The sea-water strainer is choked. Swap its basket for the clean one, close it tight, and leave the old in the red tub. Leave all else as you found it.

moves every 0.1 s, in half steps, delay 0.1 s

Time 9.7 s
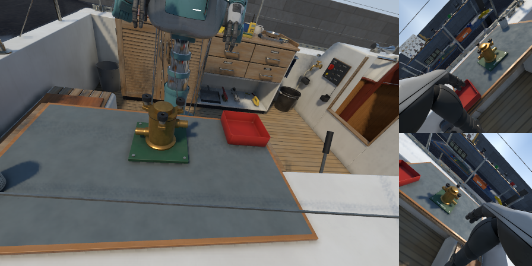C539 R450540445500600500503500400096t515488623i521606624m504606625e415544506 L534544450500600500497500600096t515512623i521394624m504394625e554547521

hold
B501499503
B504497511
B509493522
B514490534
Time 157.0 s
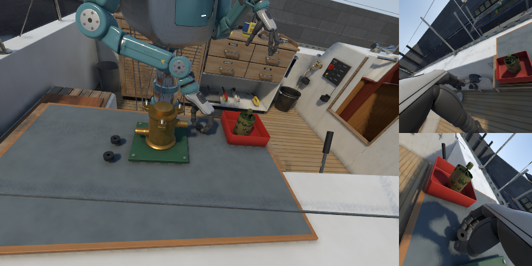C539 R517605385500600500587500451024t515527625i524567625m506565625e426541409 L572544458500600500426500568096t515512623i521394624m504394625e534547522

Rt500507499i499499500m500498499
Rt501515496i499495498m500495497
Rt502522493i499492497m499491496
R500498500i499491497
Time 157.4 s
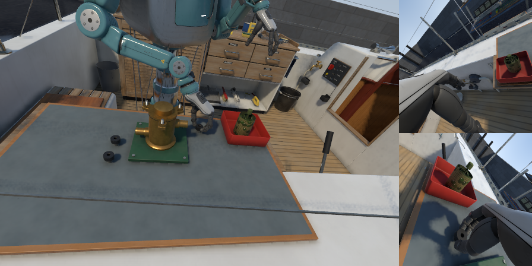C539 R517605385500600500587500451021t515529624i524566625m506564625e426541409 L572544458500600500426500568096t515512623i521394624m504394625e534547522

R500480500500494500500i498489497m500490496
R498458498500486500500
R493428495500472500500
R487406490500456500500
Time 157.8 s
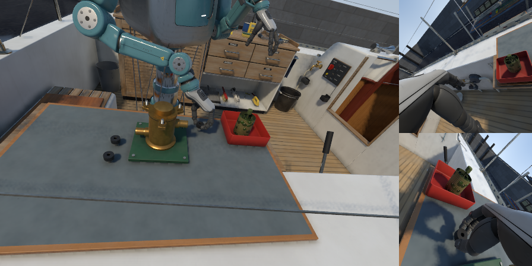C539 R517601385500600500589500455019t515530624i524565625m507563625e424539406 L572544458500600500426500568096t515512623i521394624m504394625e534547522

R480406486500442500500
R474418483502434502500
R471434481502424502500
R471444479502418500500
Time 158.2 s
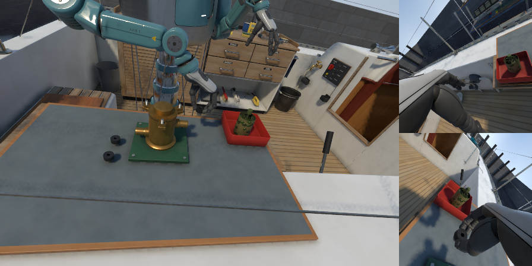C539 R513582382500600499600500493019t515530624i524565625m507563625e417525387 L572544458500600500426500568096t515512623i521394624m504394625e534547522

R469448476502416502500
R465446474502414500500
R462444472502412500500
R462446472502414500500
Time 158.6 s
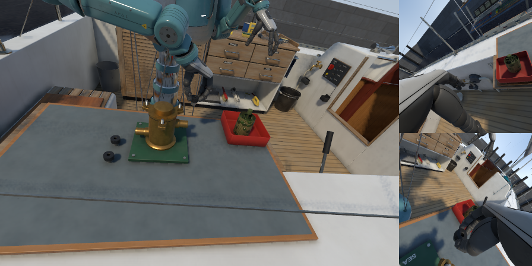C539 R506571378500600499586501552019t515530624i524565625m507563625e418511374 L572545458500600500426500568096t515512623i521394624m504394625e534547522

R467456476502418500500
R473470481502422502500
R480490484500426502500
R484508488500430502500
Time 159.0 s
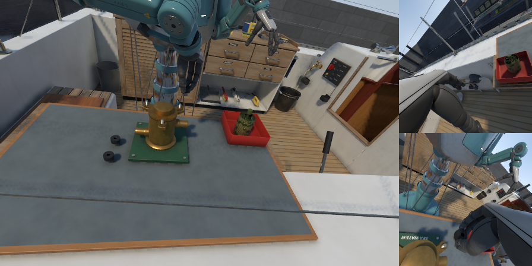C539 R498562373500600500541500591019t515530624i524565625m507563625e425507370 L572544458500600500426500568096t515512623i521394624m504394625e534547522

R489518491500446502500
R496518497500466500500
R498512500500482500500
hold
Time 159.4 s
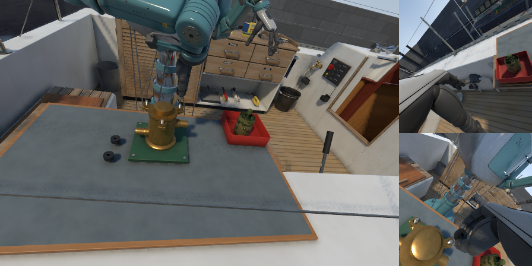C539 R496564371500600500502500600019t515530624i524565625m507563625e434509369 L572544458500600500426500568096t515512623i521394624m504394625e534547522

hold
hold
R502502500
R502508500
R502510500
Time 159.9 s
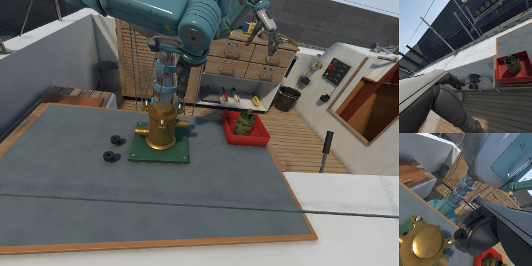C539 R496565371500600500499500600019t515530624i524565625m507563625e435509369 L572544458500600500426500568096t515512623i521394624m504394625e534547522

R502512500
R502512500
R500512500
R500510500
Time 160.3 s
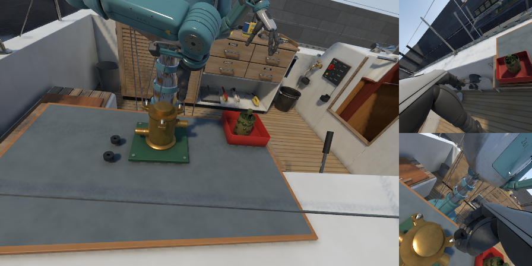C539 R496567371500600500499500600019t515530624i524565625m507563625e436510370 L572544458500600500426500568096t515512623i521394624m504394625e534547522

R500510500
R500512500
R500512500
R500512500
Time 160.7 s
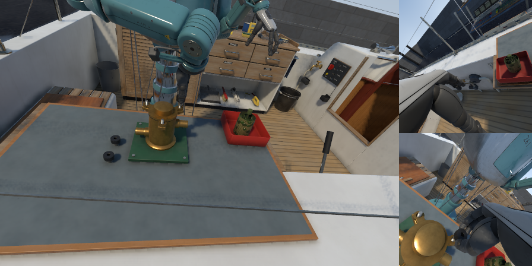C539 R496570371500600500499500600019t515530624i524565625m507563625e436511370 L572544458500600500426500568096t515512623i521394624m504394625e534547522

R500510500
R500510500
R500500500
hold
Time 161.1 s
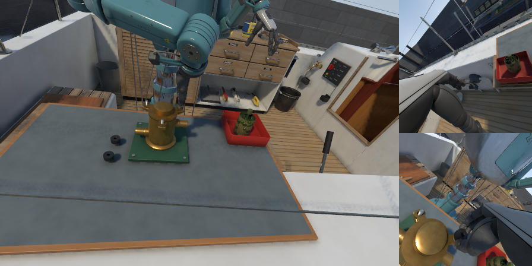C539 R496572371500600500499500600019t515530624i523565625m507563625e436511370 L572544458500600500426500568096t515512623i521394624m504394625e534546522

hold
hold
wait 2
R500500500500510500500
R500500500498548500500
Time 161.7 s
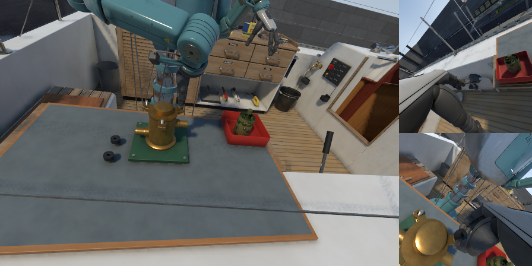C539 R496571371500600500499500600019t515530624i523565625m507563625e436511370 L572544458500600500426500568096t515512623i521394624m504394625e534547522

R500502502498584500500
R500502502500600498500
R500500500502604498500i499490497m499491497
R500500500500604500500
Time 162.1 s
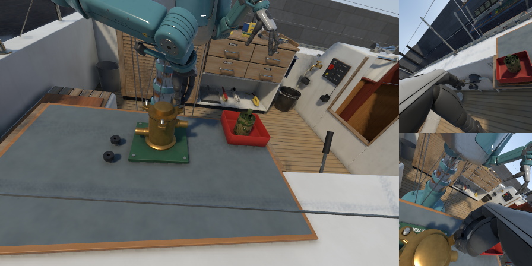C539 R496571371500600499549501587019t515529624i523564625m507563625e423511372 L572544458500600500426500568096t515512623i521394624m504394625e534546522

R500502500500602500500
R500502502500598498500
R502500504500596498500e450506532
R502500504502596498500e461552559
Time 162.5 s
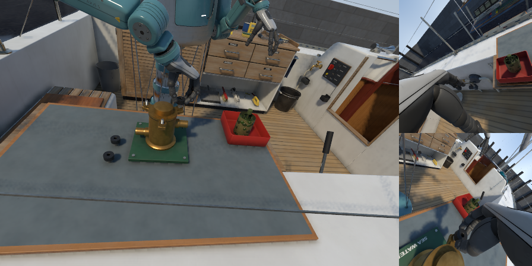C539 R496571370499600499595501530019t514529624i524564625m506562625e407505376 L572544458500600500426500568096t515512623i521394624m504394625e534546522

R502500504500598498500
R502500502500602498500t505521493i499492498e498590583
R504500500500604498500
R502500500500606500500
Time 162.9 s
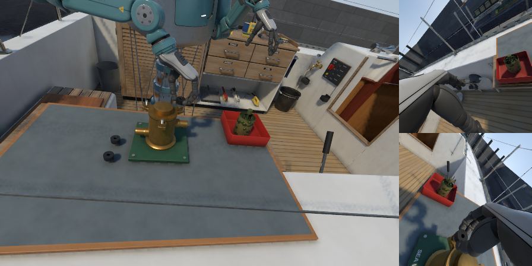C539 R496571371500600500592500461019t512529624i524563625m506562625e402518389 L571544458500600500426500568096t515512623i521394624m504394625e534547522

R504500500498606500500
R504498500498606500500
R504498501500604500500t505518495i498494498m500493498
R504498501500574500500t502508498i499497499m500497499
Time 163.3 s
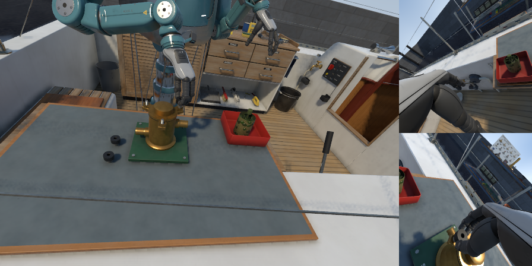C539 R496571371500600500539500408019t513529624i524563625m506562625e416538408 L571544458500600500426500568096t515512623i521394624m504394625e534547522

R504498501500536502500t500499500i500501500m500500499
R502500502500500502500t500499500m500501500e503498494
R500500502500474502500t501499500i500502500m500501500
R500500500500440502500t501498500i500502500m500502500
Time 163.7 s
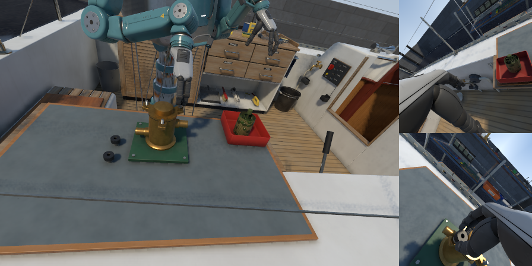C539 R496571371500600500508500400023t512527624i524565625m506564625e425543414 L572544458500600500426500568096t515512623i521394624m504394625e534546522

R500502500500408502500t501496500i500504500m500505500
R498502500502392500500t501495500i500505500m500507500
R498502500502388500500t501497500e417398403
R500502502502388500500t501499500m500502500
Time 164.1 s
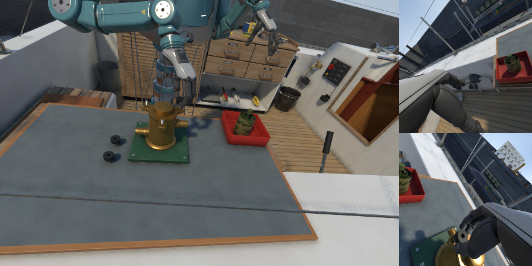C539 R496572371500600500562500422031t514523624i524569625m506569625e409532403 L572544458500600500426500568096t515512623i521394624m504394625e534546522

R500500500502388502500
R498500496502396500500
R497500494502406500500
R497500494500408500500
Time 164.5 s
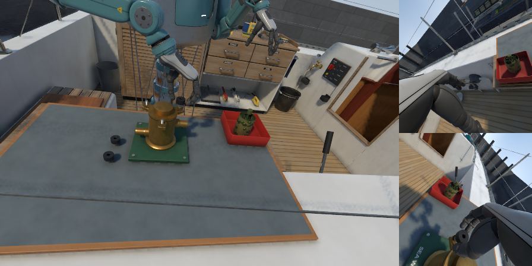C539 R496572371499600500600501491034t515522624i524571625m506571625e402510382 L572544458500600500426500568096t515512623i521394624m504394625e534546522

R500500496500404500500
R502498500502398500500
R502498502502392500500
R502500500502390500500
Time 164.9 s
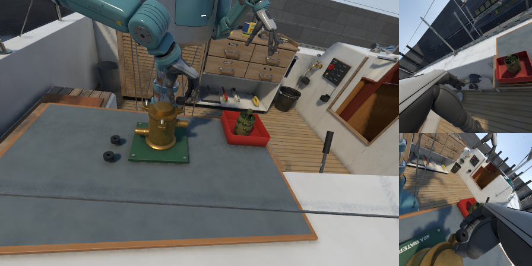C539 R496572371500600499582501558034t515522624i524571625m506571625e412509376 L572544458500600500426500568096t515512623i521394624m504394625e534546522

R502500500500388502500
R500498500500396502500t500504500i500497500m500496500e594502480
R500498500500430502500t500505500i500496500m500495500
R500500500498464502500t500505500i500496500m500495500
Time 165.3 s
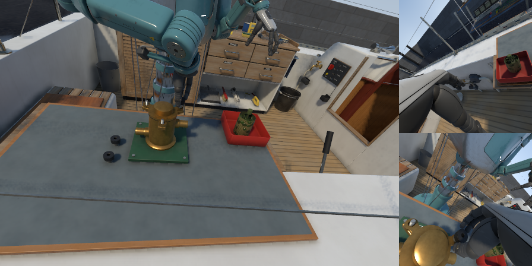C539 R496571371501600500516500599032t515523624i524570625m506570626e432512372 L572545458500600500426500568096t515512623i521394624m504394625e534546522

Rt500504500i500495500m500494500
R500500500500496500500t500499500i500496500
Rt501503499i499499500m500498499
Rt501512497i499497499m500496498
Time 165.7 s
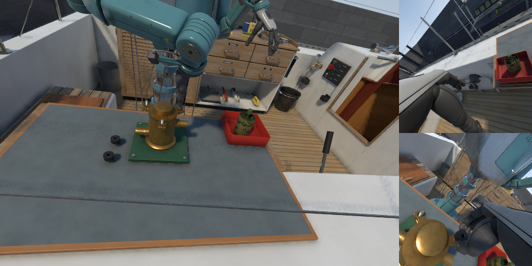C539 R496571371500600500499500600023t515526625i524565625m506565626e436512371 L572544458500600500426500568096t515512623i521394624m504394625e534546522

Rt502520494i499493497m500492496
Rt502520494i499492497m499491496
R500500502500528500500t502520494i499491497m499490496
R500500502500568500500
R500500502500594500500
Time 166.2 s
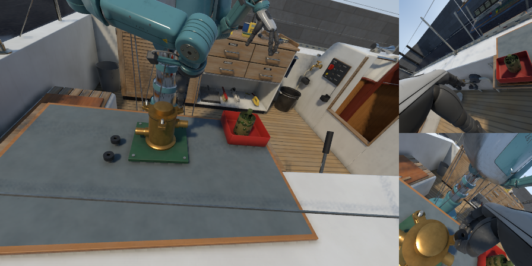C539 R496572371500600500507500600020t515529624i524564625m506564625e434512371 L572545458500600500426500568096t515512623i521394624m504394625e534546522

R500500500500604500500
R500500500500604498500
R500500500500604498500
R498502500500602500500
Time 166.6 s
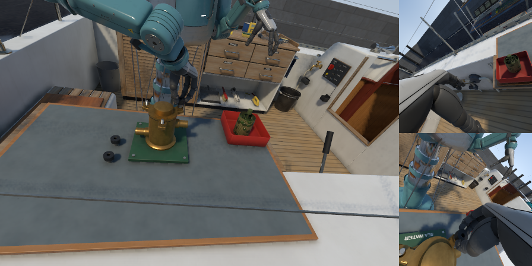C539 R496572371499600500572501570020t515529624i524564625m506564625e416510375 L572544458500600500426500568096t515512623i521394624m504394625e534546522

R500500502500600500500e443490525
R502500504500598498500e454538554
R502500502500602498500e471572576
R502500500500606498500
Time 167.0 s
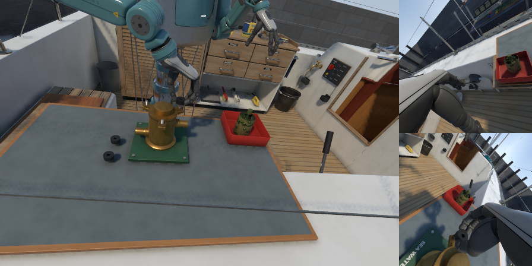C539 R496572371499600500600501504019t514529624i524564624m506564625e403510381 L572545458500600500426500568096t515512623i521394624m504394625e534547522

R502500498498606498500e518600597
R500500498498606498500
R500498498500606500500
R502498498500606502500
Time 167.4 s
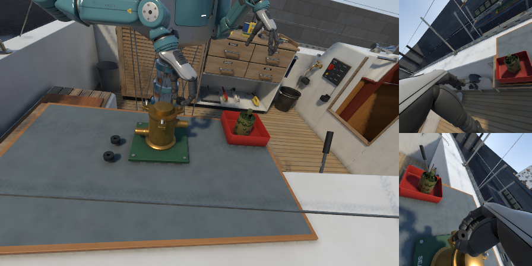C539 R496572371501600500575500433019t514529624i524564625m506564625e406529401 L572544458500600500426500568096t515512623i521394624m504394625e534547522

R502498498498606502500
R500498500498586500500t501510497i499496499m500495498
R500498500498548500500t499500500i500501500m500501500
R500498500500510502500t500499500m500501500e512502499
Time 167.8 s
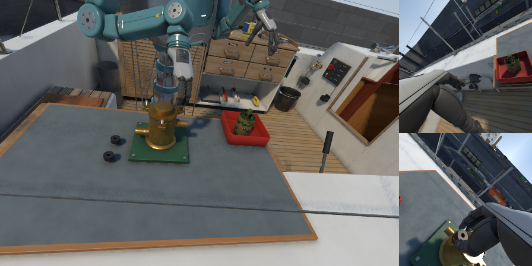C539 R496572371501600500512500401020t515529624i524564625m506564625e425543417 L572544458500600500426500568096t515512623i521394624m504394625e534547522

R500500500500482502500t500499500i500502500m500502500
R500502498500450502500t500499500i500502500m500502500
R500502498500416502500t500498500i500503500m500503500
R498502500500394500500t500496500i500504500m500505500
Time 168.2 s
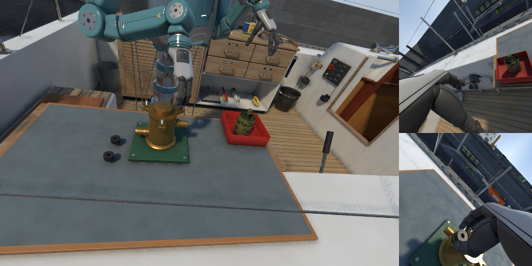C539 R496572371500600500523500403025t515526624i525566625m506566625e422542414 L572544458500600500426500568096t515512623i521394624m504394625e534546522

R498502502502388500500t500495500
R500502502502386500500t500497500
R500500502502386500500t500499500i499501501
R500500500502392500500
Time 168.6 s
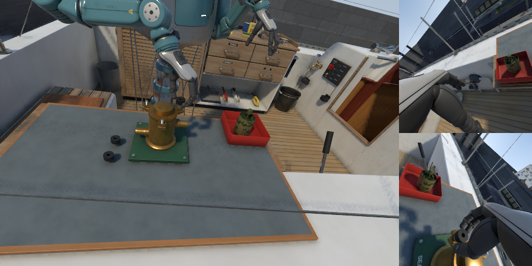C539 R496572371499600499586500448034t515522624i525570625m506571625e404525396 L572544458500600500426500568096t515512623i521394624m504394625e534546522

R498500496502400500500
R497498494502406500500
R500498496502404500500
R500498500502398500500
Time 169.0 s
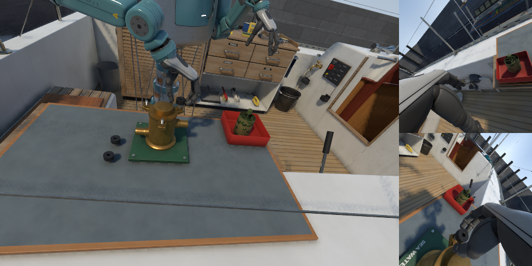C539 R496572371499600499598501521034t515522624i524571626m506571625e405509380 L572544458500600500426500568096t515512623i521394624m504394625e534546522

R502500502502394500500
R502500500502390500500
R502500500500388500500
R500498500500392502500t500502500i500496500m501498500e596500478
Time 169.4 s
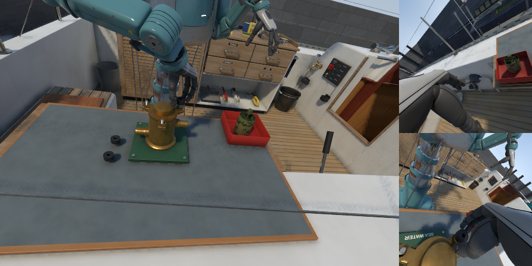C539 R496572371500600500556500583034t515522624i524571626m506571625e421513375 L572544458500600500426500568096t515512623i521394624m504394625e534546522

R500498500500422502500t500505500i500494500m501495500
R500500498500458502500i500494500
R498502500498484502500t500504500i500495500m500495500
Rt500504500m500495500
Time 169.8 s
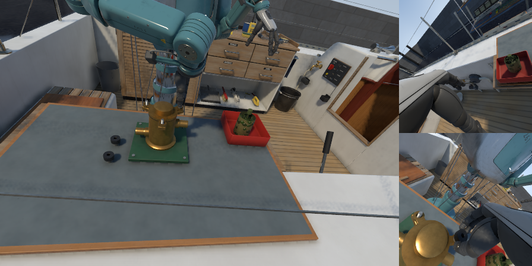C539 R496571371500600501501499600025t515526624i524566626m507567625e436513372 L572544458500600500426500568096t515512623i521394624m504394625e534546522

Rt500503499i500497499m500499499
R500500498500500500500t501511497i499494498m499496498
Rt502518494i499490496m499493496
Rt502520494i498489496m499491496
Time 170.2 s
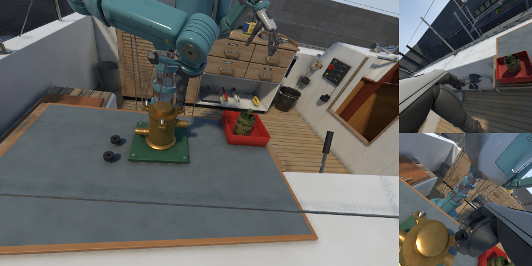C539 R496572371500600500499500600022t515528624i524564626m507565625e436513372 L572544458500600500426500568096t515512623i521394624m504394625e534546522

R502500500500504500500t502517495i499490497m500491497
R502500502500538498500t501512497i499492498m500493498
R500500500500578498500t501514496
R500500500500600500500t501516495i498491497m500492497
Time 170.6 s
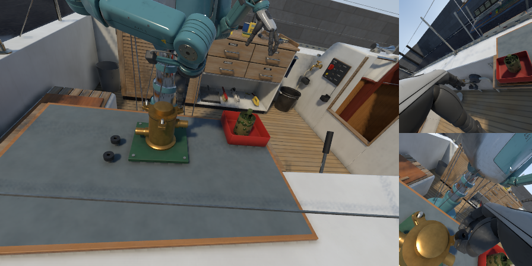C539 R496572371500600500510500599020t516529624i525563625m506564625e433513372 L572544458500600500426500568096t515512623i521394624m504394625e534546522

R500500500500604500500t501514496m500493497
R500500500500604500500t502516495m499492497
R500500498500604498500t502518495i498490497m499491497
R500500498498602498500t502519494
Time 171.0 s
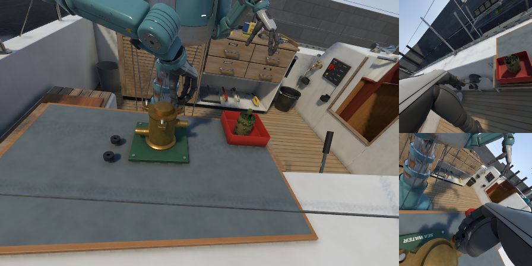C539 R496572371499600500575501566020t515529624i524563625m507565625e415511376 L572544458500600500426500568096t515512623i521394624m504394625e534546522

R502500500500600498500i498489497e446504537
R502500500500600498500m500490496e462556569
R500500498500602500500e481584587
R500500496498604500500
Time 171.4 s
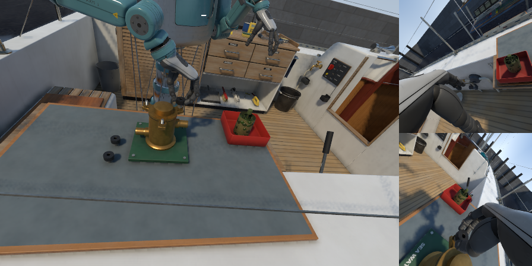C539 R496572371500600500600500498019t514529624i524562625m506564625e403513384 L572544458500600500426500568096t515512623i521394624m504394625e534546522

R500500496498606500500
R500498496498606500500
R498498496498606500500
R498498496498604500500
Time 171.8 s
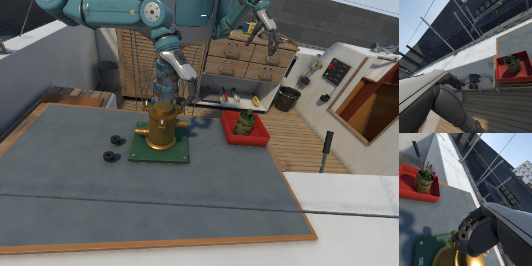C539 R496572371500600501570501429019t515529624i524563626m507565625e408532404 L572544458500600500426500568096t515512623i521394624m504394625e534546522

R498498498498602500500t502516495i498491497m499492497
R498498498498572500500t501507499i499496499m500497499
R498498500498534502500t500499500i500501500m500501500
R498498500498498502500t500499500
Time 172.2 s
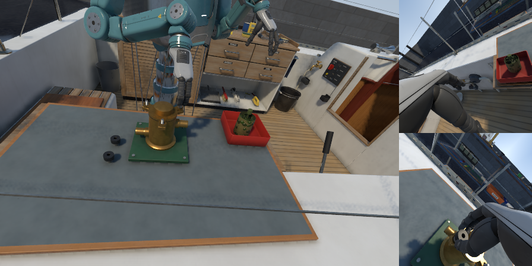C539 R496572371501600500509500400020t515528624i524563626m507565625e427544420 L572545458500600500426500568096t515512623i521394624m504394625e534546522

R498500500500472502500t500499500i500502500m500502500
R498500498500438500500t500498500i500502500m500502500
R500502498500408500500t499496500i500504500m500504500e403452433
R500502500500392500500t500495500i500506500m500504500
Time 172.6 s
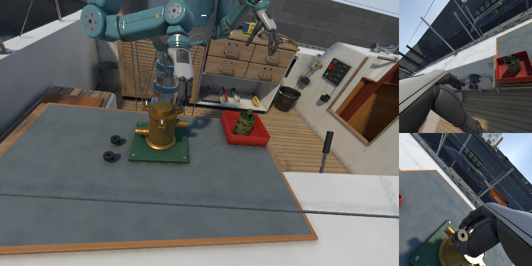C539 R496572371500600500527500404025t515526624i525566626m507567625e422542417 L572544458500600500426500568096t515512623i521394624m504394625e534546522

R500500500502388500500t500497500
R500500502502386500500i499503500
R500500502502386500500m499501500
R500500500502390500500
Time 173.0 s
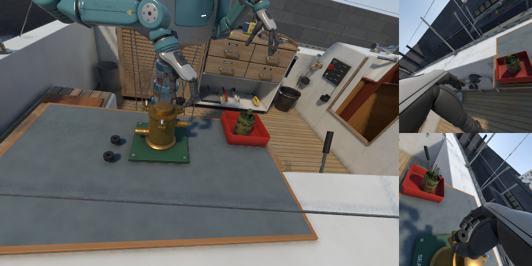C539 R496572371499600500588501453034t515522624i524572626m507571625e404525396 L572544458500600500426500568096t515512623i521394624m504394625e534547522

R500498496502396498500e519414413
R497498494502398498500e538448435
R497498494502398500500
R502498500502396500500i500499499
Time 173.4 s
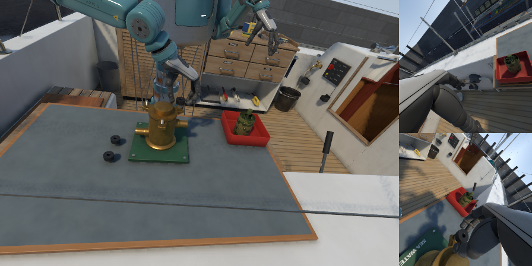C539 R496572371499600499596501529035t515522624i524572626m506572625e407508378 L572545458500600500426500568096t515512623i521394624m504394625e534547522

R502498500502392500500
R502498500502390500500
R500498500500388500500
R500498500500404502500t500504500i500496500m500495500
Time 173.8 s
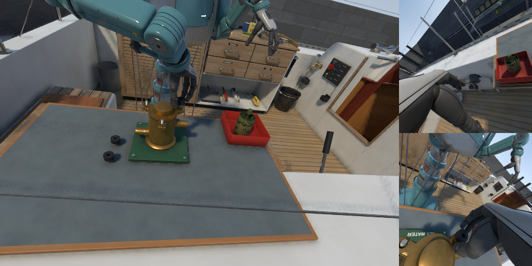C539 R496572371500600500547500588034t515522624i524571625m506572625e424513374 L572544458500600500426500568096t515512623i521394624m504394625e534547522

R500498498500440502500
R500500498498474502500t500504500m500495500
R500500500498492500500t500504500i500496500m500495500
Rt500504500m500496500
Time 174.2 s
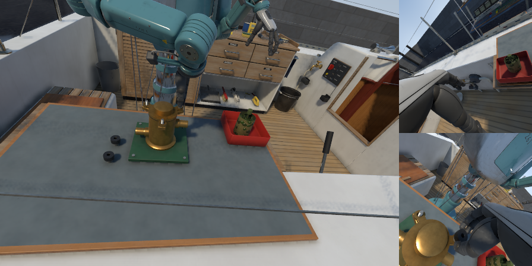C539 R496572371500600500500500600026t515526624i524567625m506567625e436514372 L572544458500600500426500568096t515512623i521394624m504394625e534547522

Rt500499500i500496500m500499499
Rt500506499i500499500m500497499
R500502500500520500500t501514496i499496499m500493497
R500502500500560500500t501518495i499494498m500491497
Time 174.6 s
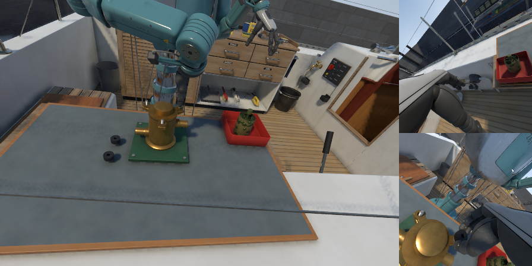C539 R496572371500600500501500600022t516527624i524564625m506565625e436514372 L572544458500600500426500568096t515512623i521394624m504394625e534547522

R500502500500590500500t501513496i499495498m500493497
R500502500500602500500t501515496i499495498m500492497
R500500500500604498500t502517495i499494498m499491496e407476516
R500500500500604498500t502519494i499493498m499490496
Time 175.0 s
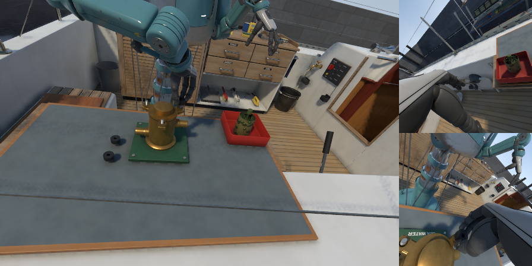C539 R496572371499600500562501579020t515529624i524564625m507564625e422513374 L572544458500600500426500568096t515512623i521394624m504394625e534547522

R500502498500602500500
R500500500500600498500e439492530
R502500502500600498500e451538561
R502500502502602498500e470574582
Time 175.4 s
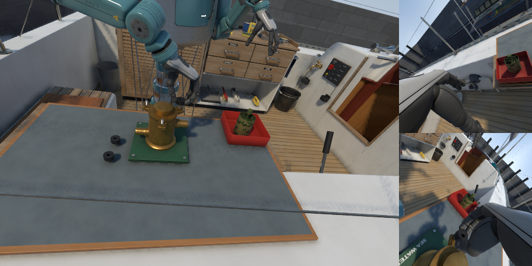C539 R496572371499600499599501516019t515530624i524564625m506564625e406508379 L572544458500600500426500568096t515512623i521394624m504394625e534547522

R502500500500604498500
R502500500500606500500e518598598
R502498498500606500500
R500498498500606500500
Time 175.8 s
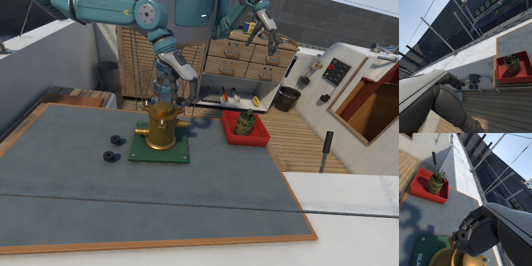C539 R496572371500600501582500443019t515530624i524564625m506564625e404525397 L572544458500600500426500568096t515512623i521394624m504394625e534547522

R502498498498606500500
R502498498498604500500
R502498500498590500500t501511497i499495499m500495498
R502498500500554502500t500502500i500499500m500499500
